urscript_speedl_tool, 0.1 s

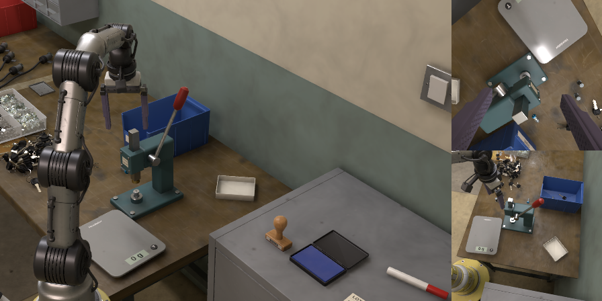R -216 881 1461, 3 100 3, -100 3 -1, 80. Camera 1186, 2 55 84, 100 -3 0

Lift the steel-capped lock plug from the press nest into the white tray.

speedl(in_tool([0.065, 0.111, 0.147, 0.41, -0.29, -1.14]), a=5)
rq_move(0)
